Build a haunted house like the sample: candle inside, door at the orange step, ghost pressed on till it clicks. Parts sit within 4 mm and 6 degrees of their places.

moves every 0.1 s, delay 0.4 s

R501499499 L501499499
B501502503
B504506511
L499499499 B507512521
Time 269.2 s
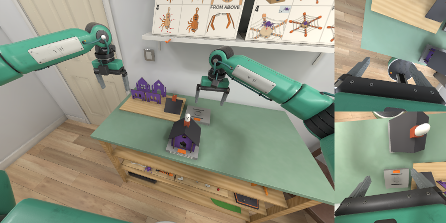C542 R549594374500600500402500519110e611559308 L437577380500600500598500482110e369535317 E510541

B511519531
B514525541
B517531550
B519536558
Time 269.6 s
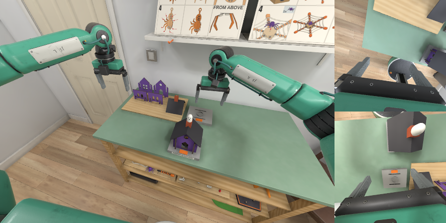C541 R549594374500600500402500519110e610559308 L437576380500600500598500482110e368535317 E510541

B521540565
B522542570
B523545574
B524547578
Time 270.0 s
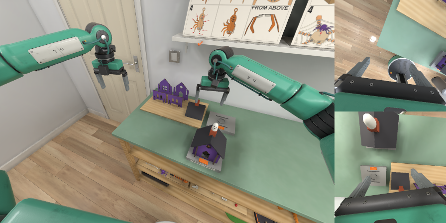C542 R549594374500600500402500519110e611559308 L437577380500600499598500482110e368535317 E510541

B524548578
B524548578
B524546576
B523544573
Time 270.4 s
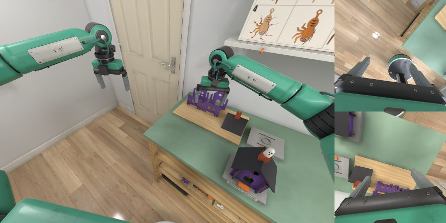C542 R549594374500600500402500519110e611559307 L437577380500600499598500482110e369535316 E510541

B521541568
B519537561
B518532553
B515527546
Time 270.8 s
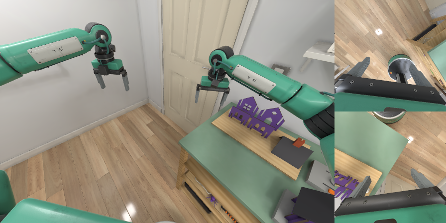C542 R549594374500600500402500519110e616559302 L437577379500600499598499482110e374535318 E510541

B512522537
B509515526
B505509515
hold
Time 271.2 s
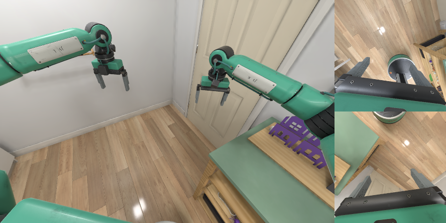C542 R550594374500600500402500519110e612559307 L437577379501600499598499482110e370535316 E510541

hold
hold
hold
hold
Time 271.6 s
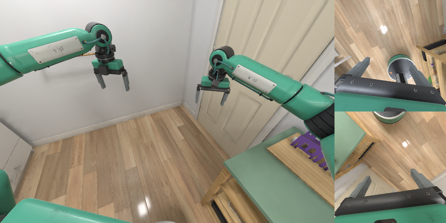C542 R550594374500600500402500519110e613559307 L437577379501600499598499482110e370535316 E510541

hold
hold
hold
R510501497500502500500e506495497
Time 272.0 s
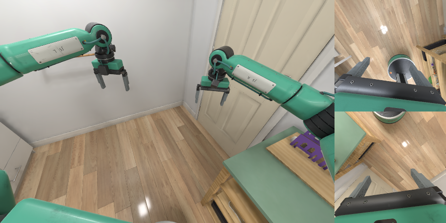C542 R549594374500600500402500519110e611559308 L437577380500600499598500482110e369535317 E510541

R520504497500504500500e513491492 Le502500502
R534506496500506499500e520496487
R544508494500508499500e525503483
R549510492500509499500e527505479
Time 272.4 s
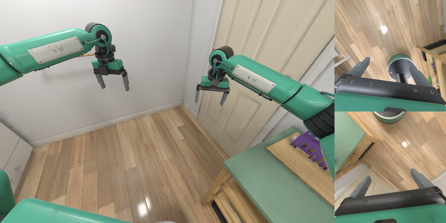C542 R551595374500600500402500520110e613559307 L437577380500600499598500482110e369535317 E510541

R552510492500510499500
R552510493501510499500
R551510493501510499500
R551510493500510499500
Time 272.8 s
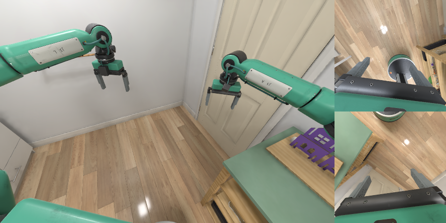C542 R568599372502600500405502531110e623558299 L437577380500600499598500482110e369535317 E510541

R552511493500510499460
R552511493500510499460
R552510493500510499467
R552510493500510498500
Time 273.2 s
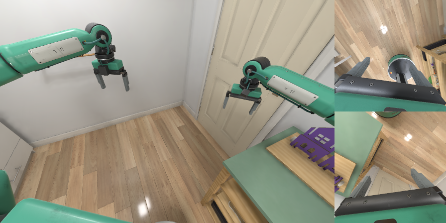C542 R591604369503600500411503546110e634561288 L437577380500600500598500482110e369535317 E510541

R550510493501509498500
R551510493501510499500
R552509493501510499500
R552509493501510499500
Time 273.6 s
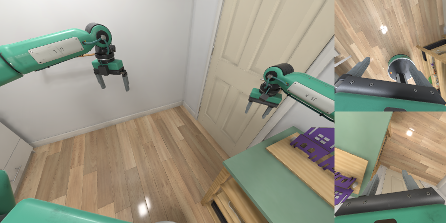C542 R614609366504600499419504559065e641562278 L437577380500600499598500482110e369535317 E510541

R552509493501510498500
R551509493501510498500
R551510492501509499500
R550512491501509499500
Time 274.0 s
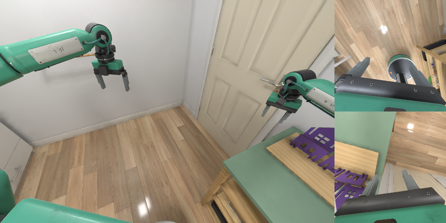C542 R637614363505600500429504570065e646564271 L437577380500600500598500482110e369535317 E510541

R549514490502510499500
R547517487502510499500
R545520485503510499500
R538523482503510499500
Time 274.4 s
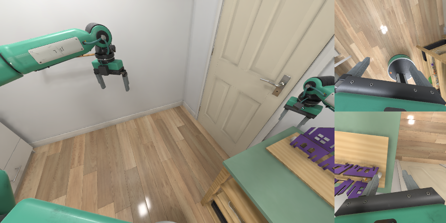C542 R660619360507600500440504580065e648565267 L437577380500600500598500482110e369535317 E510541

R530525481502509500500
R519521484502506500500
R509514488502504500500
R503506493
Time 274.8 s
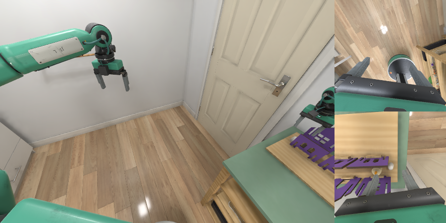C542 R680628353508600502453502589065e650568262 L437577380500600500598500482110e369535317 E510541

hold
R499499500
hold
E498500
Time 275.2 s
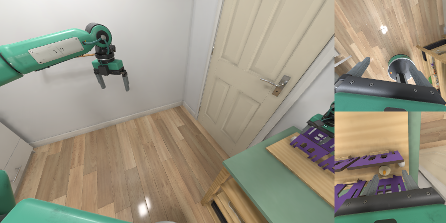C542 R686635348507600504460500592065e651571258 L437577380500600500598500482110e369535317 E510541

E485500
E460500
E429500
E397500
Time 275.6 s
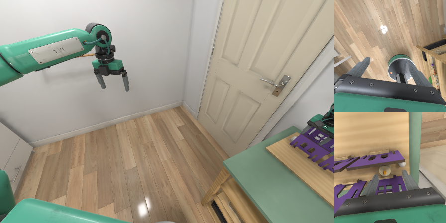C542 R686636349507600504459500591065e651571259 L436577380500600499598500482110e369535317 E510541

E372500
E356500
E350500
E356500
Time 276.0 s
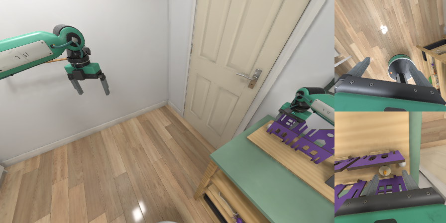C542 R649635393506600505437500578065e639571297 L400577360500600500600500508110e351535281 E495541

E371500
E395500
E427500
hold
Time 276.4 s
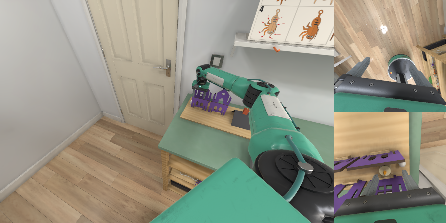C542 R522635452502600508403500525065e571571369 L342577277500600500575500566110e349535185 E459541

hold
hold
hold
hold
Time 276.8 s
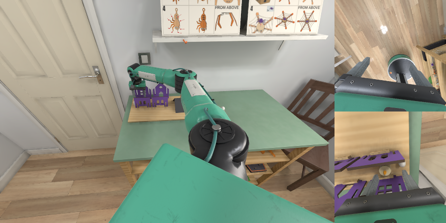C541 R442636447499600508401500489065e517571386 L336577219501600500547500588110e375535135 E438541

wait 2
R507504500502501500487
R513510501504502500500
R512518501503502500500
R506524500
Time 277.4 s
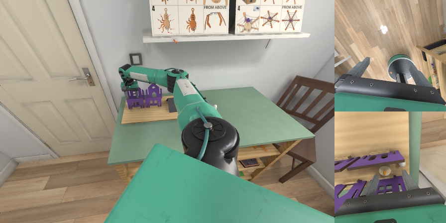C541 R434636445499600508401500486065e511571387 L337577214501600500544500590110e379535131 E436541

R502522500 L500500499
R500515499
R500507499501500500500
hold
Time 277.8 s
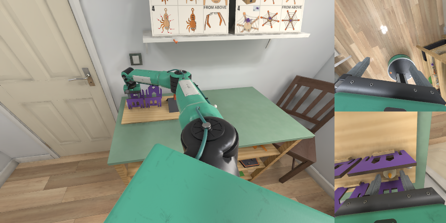C541 R438643446499599512401500488052e515573387 L336577214500600500544500590110e379535131 E436541

hold
R501498499500500500468
hold
hold
